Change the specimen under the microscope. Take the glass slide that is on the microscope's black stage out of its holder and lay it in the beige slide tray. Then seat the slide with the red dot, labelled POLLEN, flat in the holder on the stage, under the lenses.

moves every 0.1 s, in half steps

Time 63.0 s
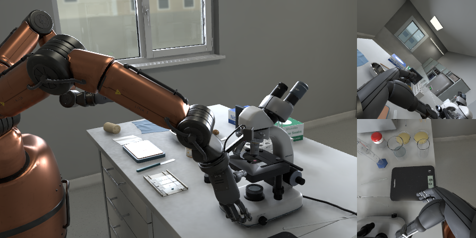C517 R531602436551557564498575434081t513489603i518589604m503590605r490590602e438524435 L442576584572489431430490429081t513510603i518411604m503411605r489410602e365512610

hold
hold
hold
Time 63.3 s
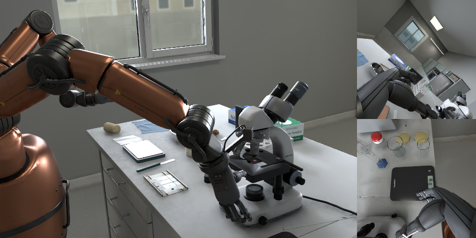C517 R531602436551557564498575434081t513489603i518589604m503590605r490590602e438524435 L442576584572489431430490429081t513510603i518411604m503411605r489410602e365512610

hold
hold
hold
hold
hold
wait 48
done
